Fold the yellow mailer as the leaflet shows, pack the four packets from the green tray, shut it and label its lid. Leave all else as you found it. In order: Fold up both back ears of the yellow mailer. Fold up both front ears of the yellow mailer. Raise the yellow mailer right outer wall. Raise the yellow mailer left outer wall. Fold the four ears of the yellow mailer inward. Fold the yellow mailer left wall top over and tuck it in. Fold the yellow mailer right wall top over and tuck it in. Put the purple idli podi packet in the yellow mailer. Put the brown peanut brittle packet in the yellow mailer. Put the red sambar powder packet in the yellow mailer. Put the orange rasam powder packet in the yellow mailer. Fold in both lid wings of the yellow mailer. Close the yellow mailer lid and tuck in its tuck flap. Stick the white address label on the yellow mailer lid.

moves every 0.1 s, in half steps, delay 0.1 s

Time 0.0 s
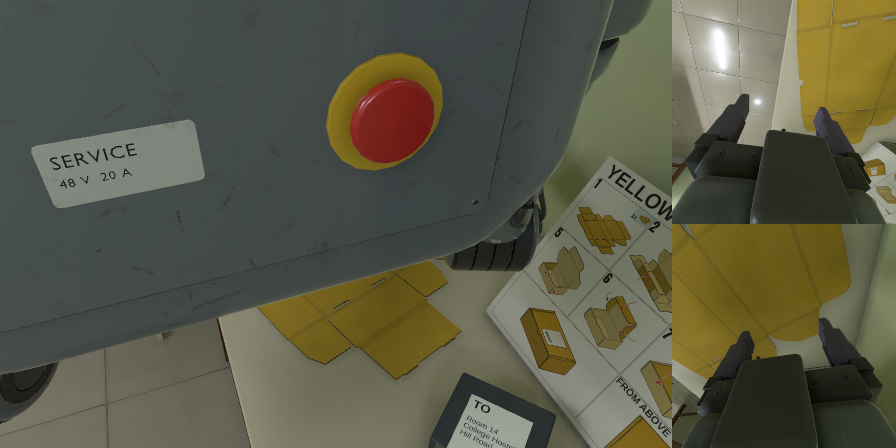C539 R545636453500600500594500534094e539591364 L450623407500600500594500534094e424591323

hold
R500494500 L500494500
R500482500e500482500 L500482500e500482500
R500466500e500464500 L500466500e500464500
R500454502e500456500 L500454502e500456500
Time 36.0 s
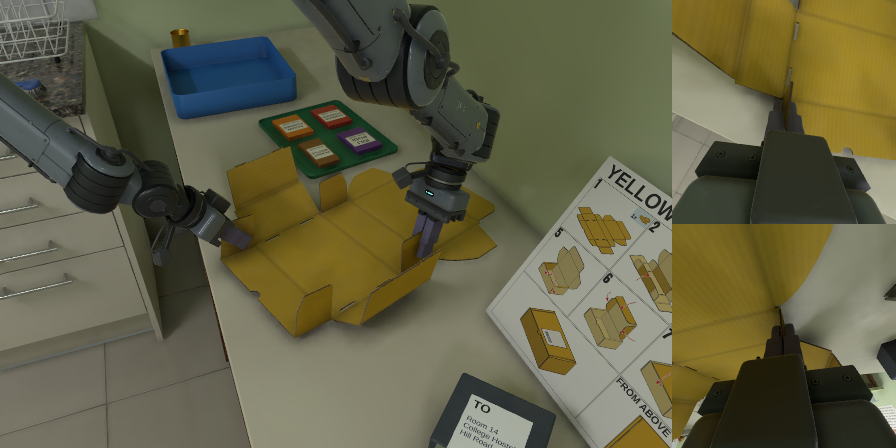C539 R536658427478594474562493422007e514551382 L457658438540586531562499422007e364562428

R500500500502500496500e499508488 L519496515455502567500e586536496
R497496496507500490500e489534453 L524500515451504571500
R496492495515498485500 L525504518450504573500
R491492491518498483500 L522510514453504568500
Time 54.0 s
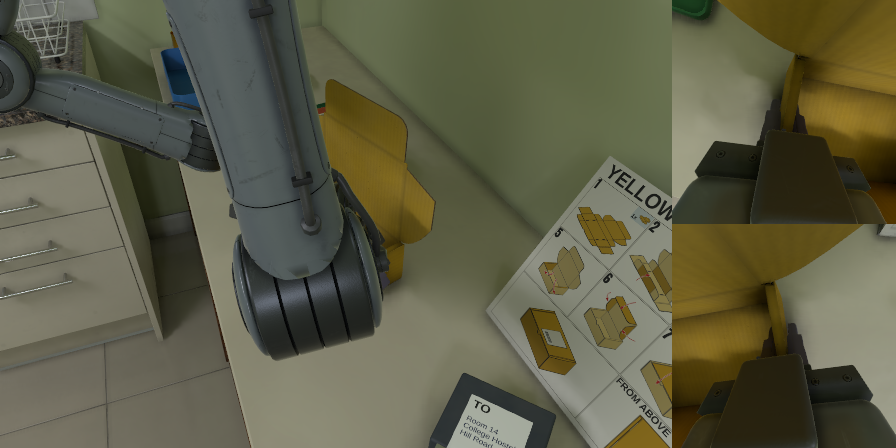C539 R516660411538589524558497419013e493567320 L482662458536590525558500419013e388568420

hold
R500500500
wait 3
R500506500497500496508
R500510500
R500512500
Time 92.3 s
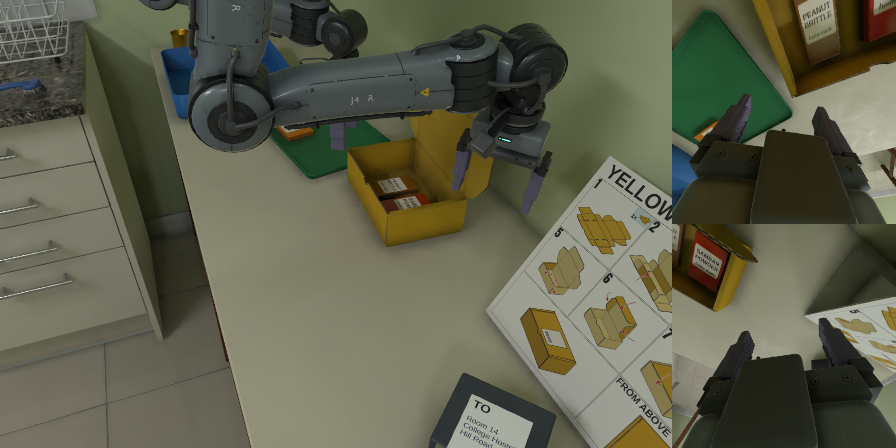C539 R557618414498600509587506452094e469569397 L500641505500600499463499407089e414563518

L437508610500542500500e460480500
L436508606500542500500e468482509
L436508608502544500500e473480532
L435506610502544500500e474472555
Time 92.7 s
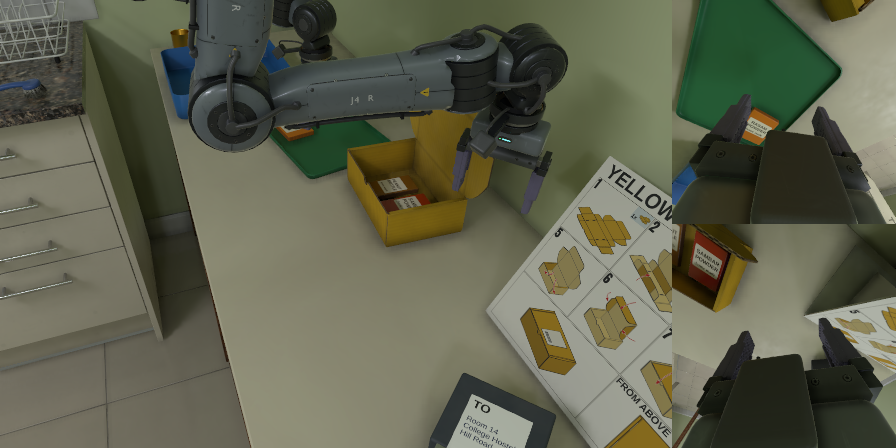C539 R557618413498600509587506452094e469570397 L486643528500600500435500424089e406559521

L436506608500542500500
L444506593500536502500
L459504571500528502500
L478502541500518500500
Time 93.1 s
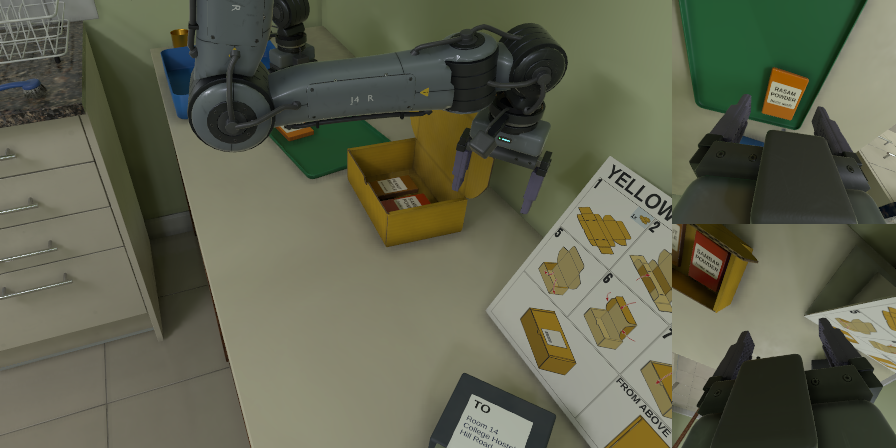C539 R557618414498600509587506452094e469569397 L473644550500600500415500447089e401551536

L489502519
L495502505
L500500500500500500500
hold
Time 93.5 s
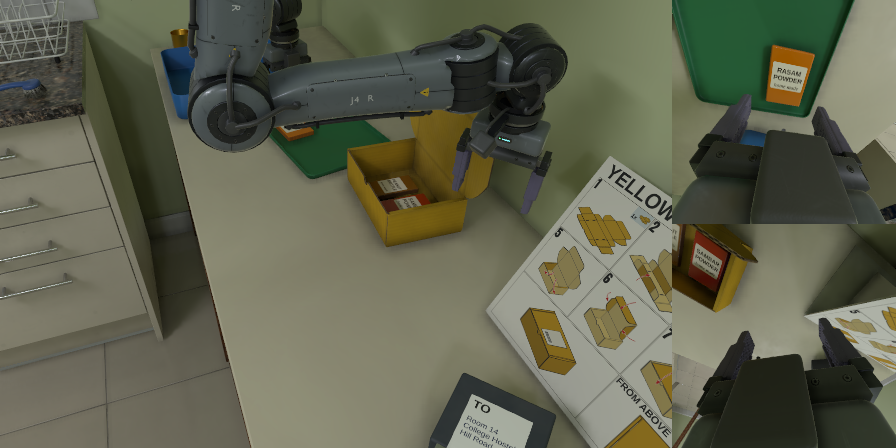C539 R557618413498600509587506452094e469569397 L471644554500600500412500452089e400550537

L500500500
hold
L498518502500500500495
L495546503
L493566503
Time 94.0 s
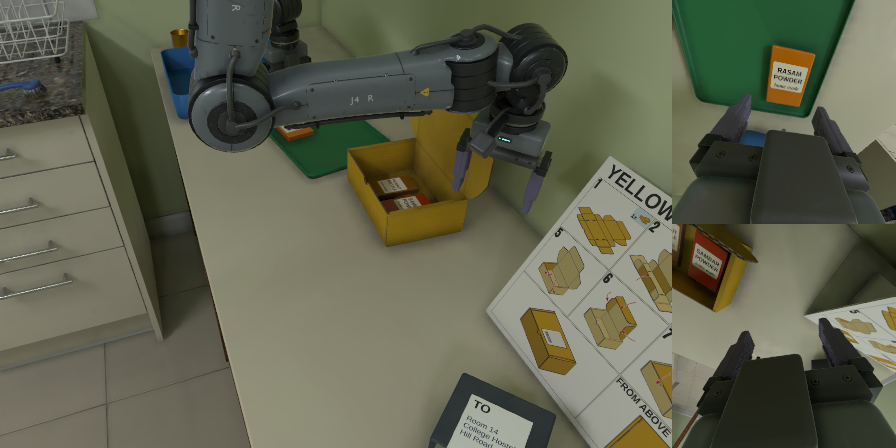C539 R557618414498600509587506452094e469569397 L471647555500600500412500452089e400550538

L496572501
L498560502
L500542500
L500522500
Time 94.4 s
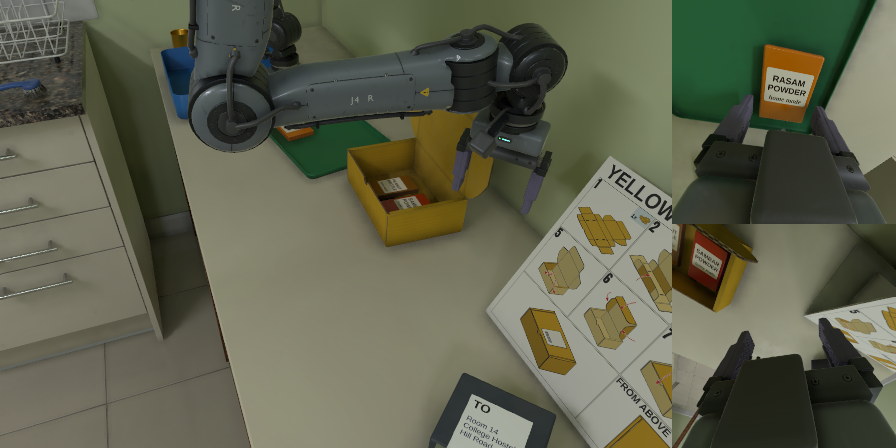C539 R557618413498600509587506452094e469569397 L470661555500600500412500452084e404553539

L500508500
hold
hold
L500500500502500500482
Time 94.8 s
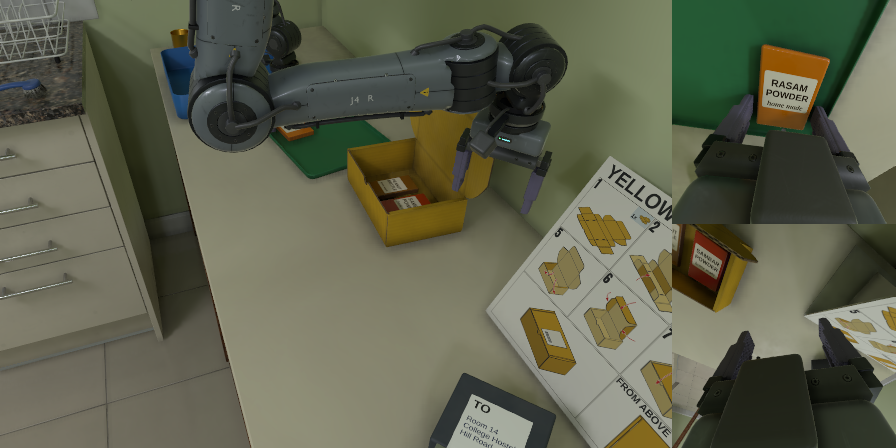C539 R557618413498600509587506452094e469569397 L470663555500600500412500452084e405553539

hold
L500500500500500500500
hold
hold
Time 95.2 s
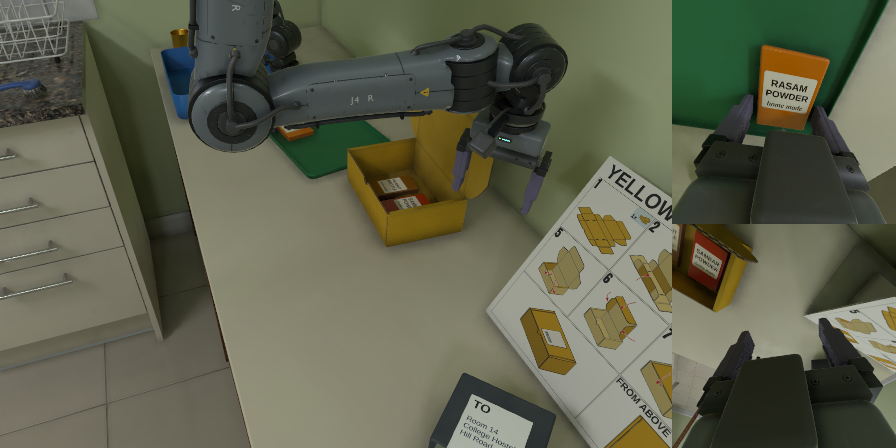C539 R557618414498600509587506452094e469569397 L470663555500600500412500452076e405553539

hold
hold
hold
L500482500500500500496
L500448500e481490493
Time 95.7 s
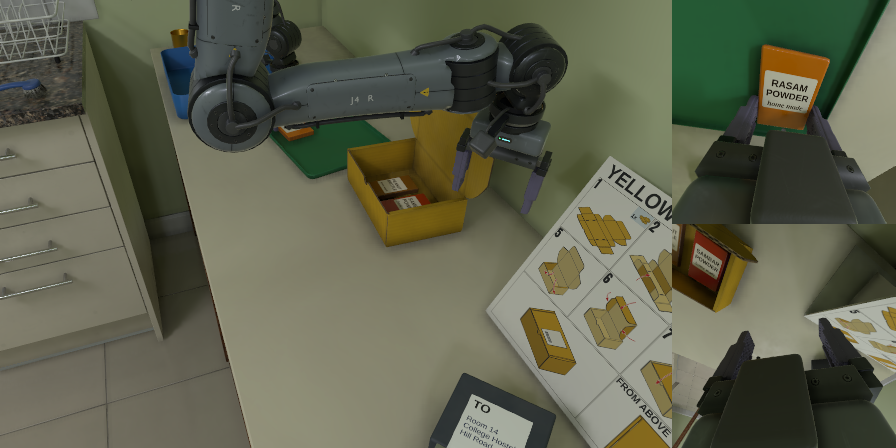C539 R557618413498600509587506452094e469569397 L470662555500600500412500452069e404552539

L498426500e475486490
L498422500
L500440500
L500472500
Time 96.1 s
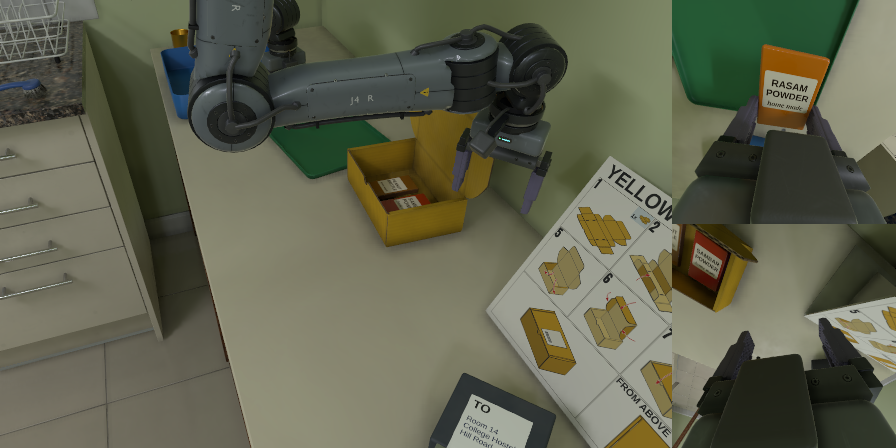C539 R557618414498600509587506452094e469569397 L470646555500600500412500452069e399549537

L500494500
hold
hold
L518470474500488500500
L538446447500472500500
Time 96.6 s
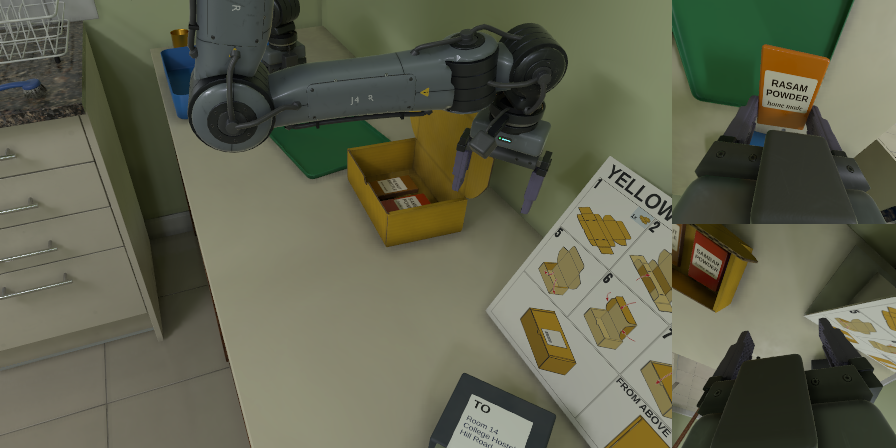C539 R557618414498600509587506452094e469569397 L470645555500600500413500451069e399550536

L556462421500458500500
L567488403498450500500e549554414
L574500396500446500500e550548408
L574500396500446500500e541532429
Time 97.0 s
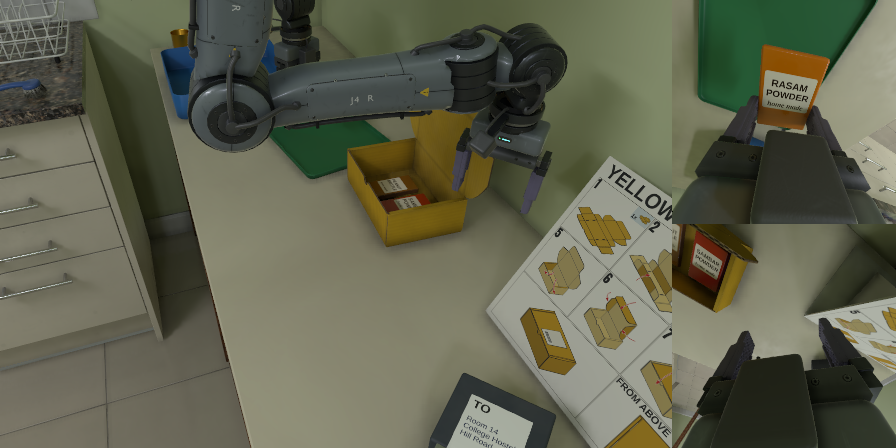C539 R557618414498600509587506452094e469570397 L483638536500600500434500425069e408560519

L572498397500446500500e534518465
L572498397500446500500
L572500395500446500500
L572500397500448498500
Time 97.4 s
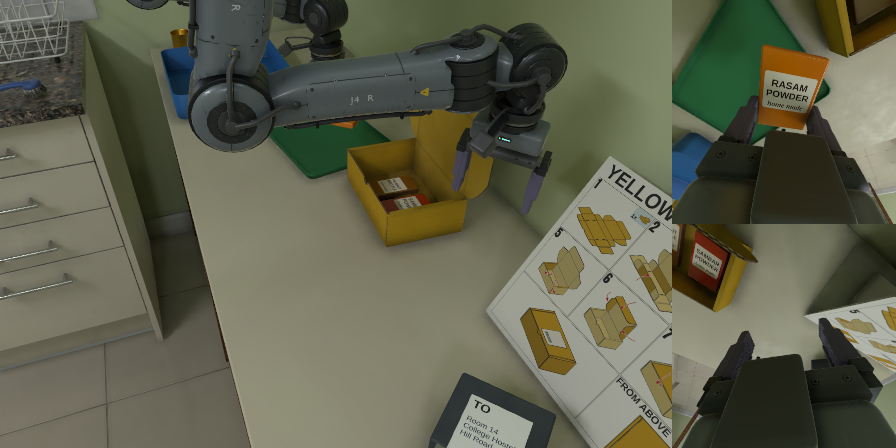C539 R557618414498600509587506452094e469569397 L499638513499600500470500405069e417565515

L572500397498448498500
L572502397498446498500
L570512399498448500500
L562530412498454500500
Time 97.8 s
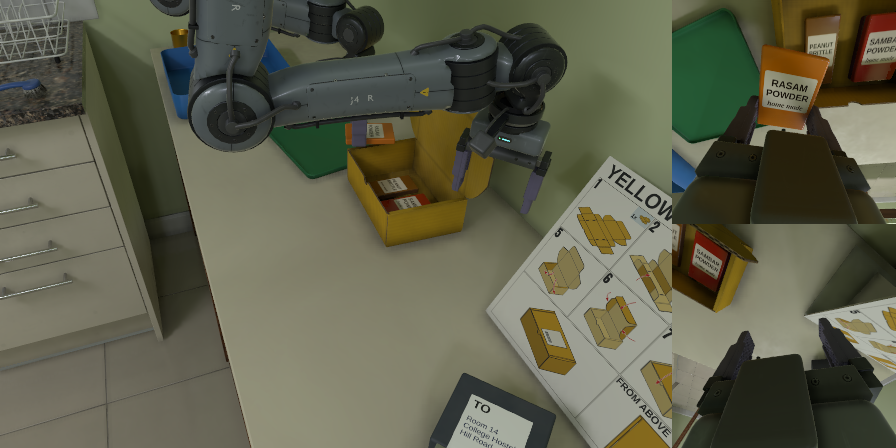C539 R557618413498600509587506452094e468569397 L515639491500600500511500401069e433569517

L536570447500472500500
L513602482
L500588502498500498500
L498554502
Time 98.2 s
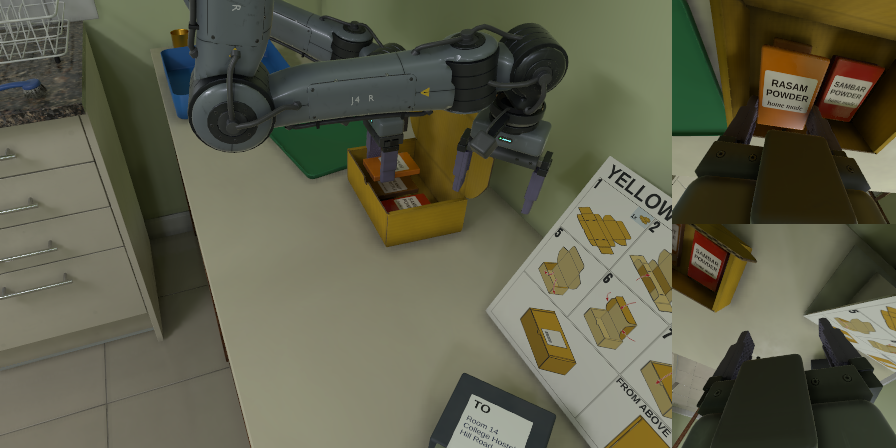C539 R557618414498600509587506452094e468569397 L522657481500600500528501404069e445571517

L498526500
hold
hold
hold
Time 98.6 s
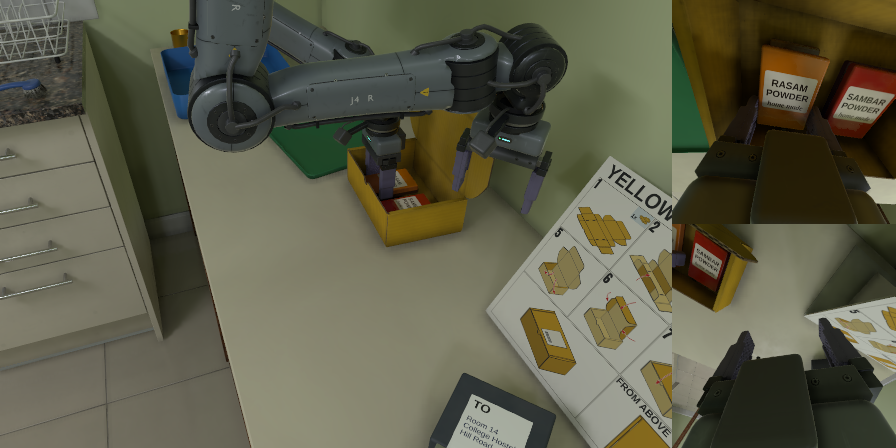C539 R557618413498600509587506452094e469569397 L521660481500600500527500404069e446571517

hold
L500500500500500500510
hold
hold
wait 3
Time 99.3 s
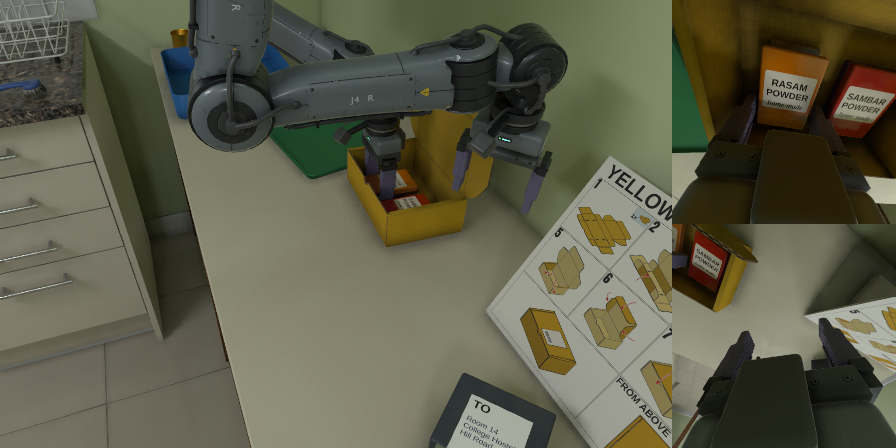C539 R557618414498600509587506452094e469569397 L521660481500600500527500404079e446571517

R501498504498494500500 L500492500
R508488527496474497500 L500448500
R513478546496456497500 L500410500
R511482534498466498500 L500434502
